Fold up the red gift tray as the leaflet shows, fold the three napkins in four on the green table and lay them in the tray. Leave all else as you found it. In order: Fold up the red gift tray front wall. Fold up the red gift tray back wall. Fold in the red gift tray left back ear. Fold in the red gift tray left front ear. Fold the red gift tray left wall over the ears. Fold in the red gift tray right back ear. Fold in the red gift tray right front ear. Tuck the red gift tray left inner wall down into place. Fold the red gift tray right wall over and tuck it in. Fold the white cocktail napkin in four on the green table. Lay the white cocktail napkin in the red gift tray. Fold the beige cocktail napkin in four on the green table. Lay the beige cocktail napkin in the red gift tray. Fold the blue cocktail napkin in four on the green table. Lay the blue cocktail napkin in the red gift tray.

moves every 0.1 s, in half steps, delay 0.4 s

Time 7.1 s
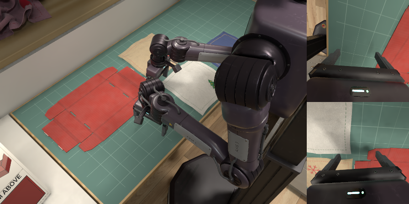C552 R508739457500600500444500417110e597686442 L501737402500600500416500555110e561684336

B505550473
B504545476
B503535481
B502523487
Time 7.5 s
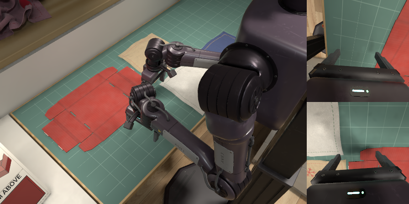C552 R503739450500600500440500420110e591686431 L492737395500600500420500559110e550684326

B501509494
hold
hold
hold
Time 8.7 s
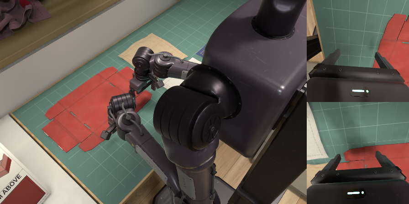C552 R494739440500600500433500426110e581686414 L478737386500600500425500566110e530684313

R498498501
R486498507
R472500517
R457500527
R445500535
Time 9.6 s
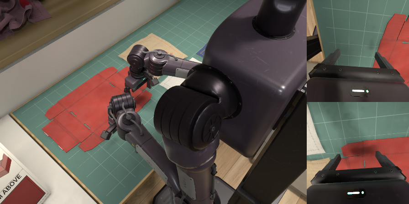C552 R488740444501600500433500426110e574685416 L479737386500600500425500566110e530684313

R461510521501498502500e456472531
R466512517
R476518511
R486520507
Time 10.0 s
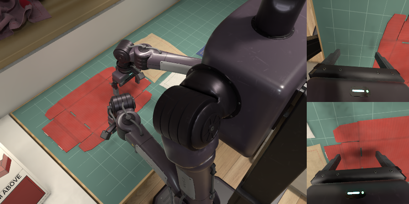C552 R474741451501600500433500425110e558678422 L479737386500600500425500566110e530685313

R495512504
hold
R504500499
hold
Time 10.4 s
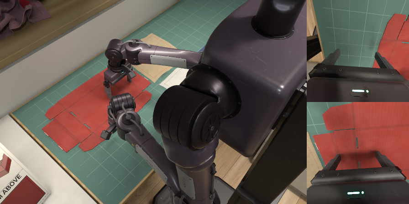C552 R467745454500600500434500425110e551673426 L479737386500600500425500566110e530684313

hold
hold
hold
R504498499
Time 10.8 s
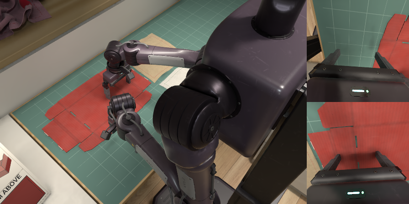C552 R467746455500600500434500425110e551673426 L479737386500600500425500566110e530684313

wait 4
R502500499
R502502499
R502504499
R502506499
R502498499
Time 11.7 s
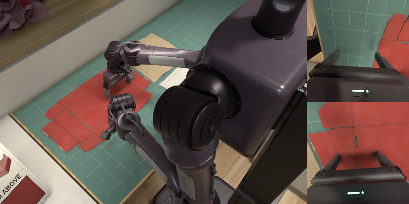C552 R467746455500600500434500425110e551673426 L479737386500600500425500566110e530684313

hold
hold
hold
hold
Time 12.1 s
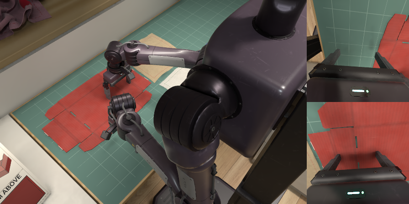C552 R467746455500600500434500425110e551673426 L479737386500600500425500566110e530684313

hold
R503500501
hold
R503502501
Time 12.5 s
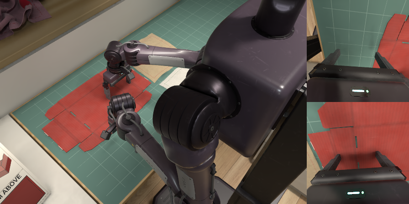C552 R467746455500600500434500425110e551673426 L479737386500600500425500566110e530684313

hold
R502504499
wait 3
R506502498
R510502492
R516502486500502500500
R522502479
R527504475
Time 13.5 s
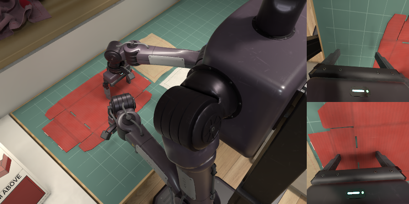C552 R467746455500600500434500425110e551673426 L479737386500600500425500566110e530684313

R526504473
R525504474
R525504474
R525504474
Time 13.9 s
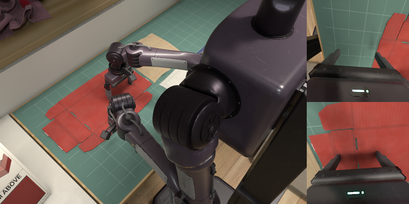C552 R470746452500600500433500426110e556677424 L479737386500600500425500566110e530684313

R525504476
R527504475
R526504473
R525502474
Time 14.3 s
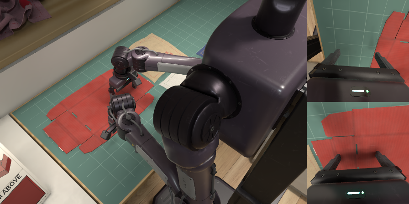C552 R474746447499600501433500425110e560679421 L479737386500600500425500566110e530684313

R525502476
R523502477
R523504477
R525504474
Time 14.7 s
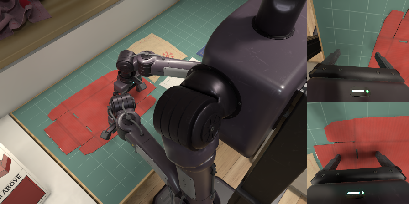C552 R479746442499600501433500425110e566682418 L479737386500600500425500566110e530684313

R525502474
R523502477
R523500477
R522502479
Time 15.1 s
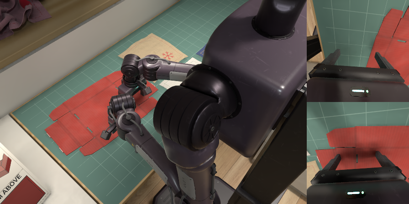C552 R484746436500600501433500425110e573684415 L479737386500600500425500566110e530684313

R517502483
R511502490
hold
hold
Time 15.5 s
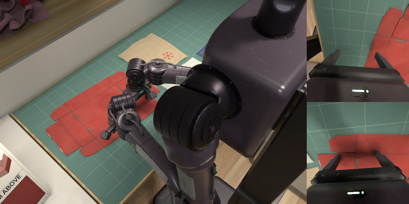C552 R489746431500600500433500425110e578686413 L479737386500600500425500566110e530685313

R502502499
hold
hold
hold
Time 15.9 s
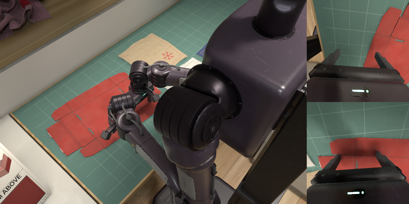C552 R490746429500600500433500425110e579686413 L479737386500600500425500566110e530685313

hold
Re491498505
R502500499498502501500 L500498500
R498494505 L492500507501504502500
R491488510500504500500 L483500517501506502500
R480486516500506500500 L473502525503508501500
R473488520500508500500 L466504529503510503500
R470492524500508500500 L466506529503510503500
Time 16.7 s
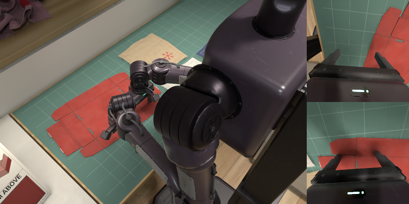C552 R490746429500600500433500426110e579686413 L478737386500600500425500566110e530685313

R468496524500506500500 L470508528503508501500
R467498525501506502500 L474510527503506501500
R468498524501506502500 L475510526501506502500
R473500525500506500500 L475514524501504502500
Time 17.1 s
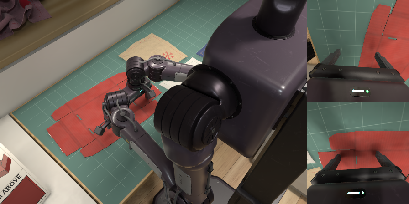C552 R485744433500600500429500429110e572684415 L471738392498600502430497571110e524686320

R474504522 L479516523
R480510516501502502500e472486521 L485516518
R489510510 L491514512
R498506507 L498508505
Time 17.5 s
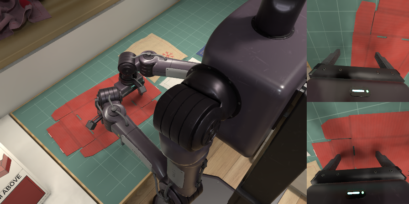C552 R479744438500600500427500432110e566682417 L466741398498600503433496574110e520687324

hold
hold
hold
R502506499
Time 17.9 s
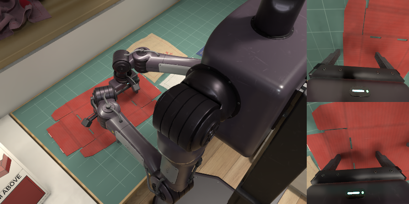C552 R474746442500600500425500434110e561680421 L462744402497600503434496575110e515687327

R502512499
R502516499
R502520499 L500500500
hold
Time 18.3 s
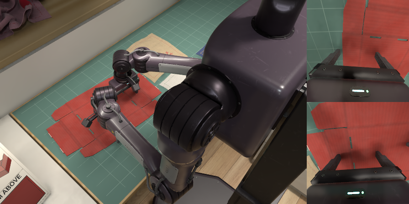C552 R474746443500600500425500434110e561679421 L462745402497600503434496575110e515687327

R502522499
hold
hold
R502522499498500501500
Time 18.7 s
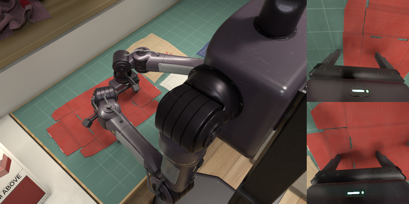C552 R474746443500600500425500434110e560679422 L462745402497600503434496575110e515687327

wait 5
R504520499
R505520496
hold
R505522496
hold
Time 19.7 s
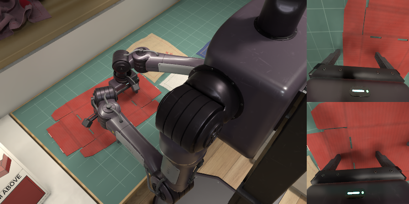C552 R474746443500600500425500434110e560679422 L462745402497600503434496575110e515687327

hold
hold
hold
L500502500
L500504500
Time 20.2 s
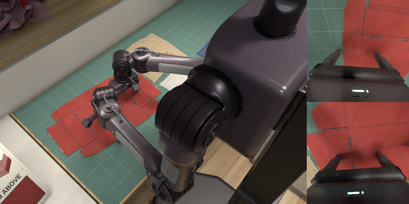C552 R474746443500600500425500434110e560679422 L462745402497600503434496575110e515687327

L498504501
L498504501
hold
L501504502
L501504502
L500504500
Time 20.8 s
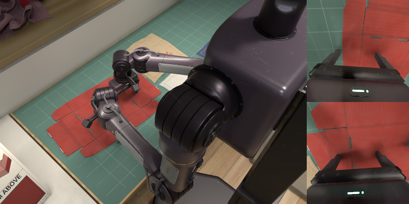C552 R474746443500600500425500434110e560679422 L462746402497600503434496575110e514687327

L500504500
L500500500
hold
hold
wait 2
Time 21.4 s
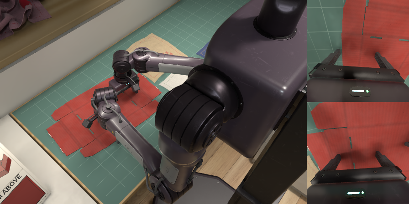C552 R474746443500600500425500434110e560679422 L462746402497600503434496575110e514687328

hold
L500500500500500500497
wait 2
L500500500500500500496
hold
L500500500500500500497
hold
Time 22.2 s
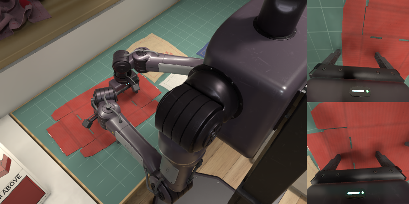C552 R474746443500600500425500434110e560679422 L462746402497600503434496575107e514687327

L500500500500500500497
hold
L500500500500500500497
hold
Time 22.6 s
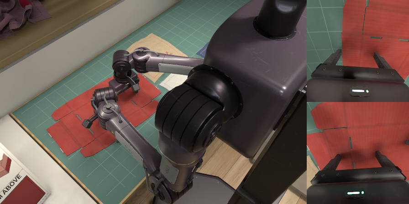C552 R474746443500600500425500434110e560679422 L462746402497600503434496575103e514687327

L498498501501500502497
hold
hold
L499500503500500500500
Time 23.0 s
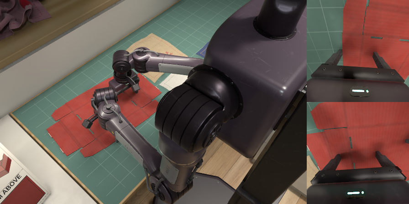C552 R474746443500600500425500434110e560679422 L462746402497600503434496575097e514687327

hold
L499500503500500500497
hold
L497498503
hold
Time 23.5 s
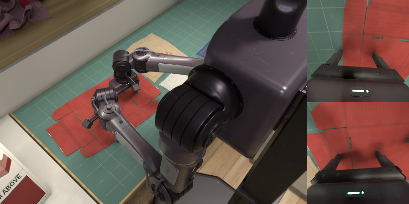C552 R474746443500600500425500434110e560679422 L462746402497600503434496575094e514687327

hold
hold
hold
hold
hold
hold
hold
R507524495
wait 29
L497496503
L497494503
L497492503
L498490505
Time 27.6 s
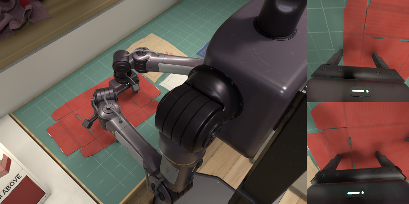C552 R474746443500600500425500434110e560679422 L462746401498600502434497575092e514687327

L498488505
L496486506
L496484506
L496484506
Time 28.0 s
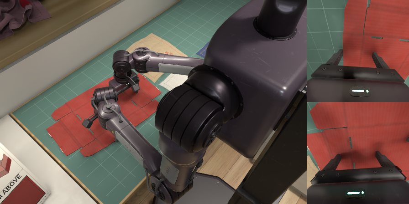C552 R474746443500600500425500434110e560679422 L462745401497600502434496575092e514687327

L498486505500500500497
L498488505
L498488505
L497488503500500500496
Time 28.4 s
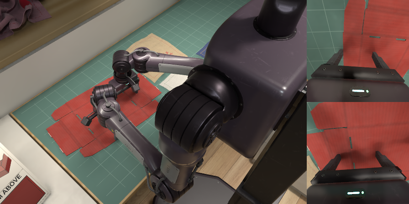C552 R474746443500600500425500434110e560679422 L461743402497600503434496575091e515687328

L497488503
L496488506500500500497
L496490506
L496492506500500500497
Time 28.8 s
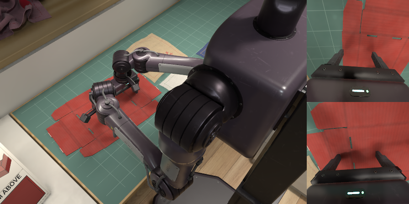C552 R474746443500600500425500434110e560679422 L461740403497600503434496575087e515687330

L497494503
L498498501500500500497
L500500500
L502500499500500500497
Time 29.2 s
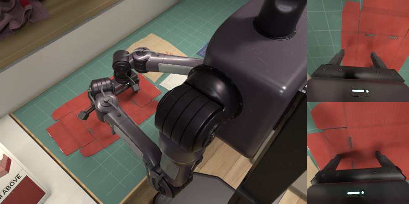C552 R474746443500600500425500434110e560679422 L460737404497600503434496575081e514687332

hold
R509526495 L500500500
R508530493
R510532492
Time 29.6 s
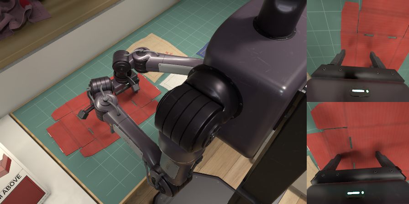C552 R474746443500600500425500434110e560679422 L459737404497600503434496575075e514687332

R511532490
R513532489
hold
R513534489
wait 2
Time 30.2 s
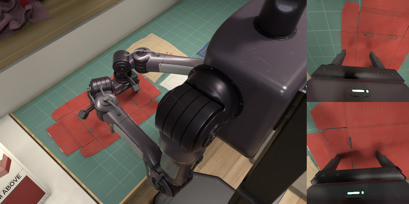C552 R474746443499600501425500434110e560679422 L459737404497600503434496575075e514687332

hold
L503504501500500500510
L506508500500500500524
L510514498
L513516500503500501531
L511518500
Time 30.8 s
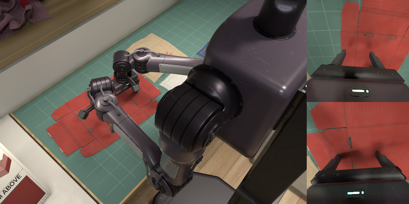C552 R474746443499600501425500434110e561679422 L459737404497600503434496575075e514687332

L509518501500500500504
L509520501
L509518501
L506514500
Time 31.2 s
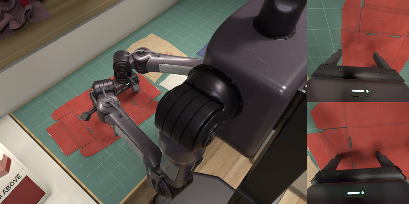C552 R474746443499600501425500434110e561679422 L462740404497600504434495575108e515687329

L503512501
hold
hold
hold
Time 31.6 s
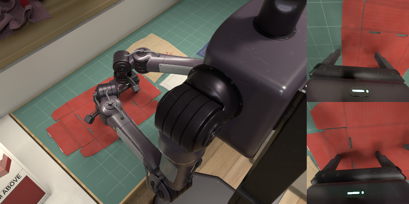C552 R474746443499600501425500434110e561679422 L464744405497600504434495575110e514687328

hold
L502500499
L502502499
L500504500
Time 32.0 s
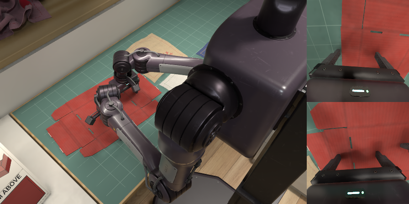C552 R474746443499600501425500434110e561679422 L464745405497600504434495575110e514687328

L500504500
L500502500
L500504500
hold
L500500500
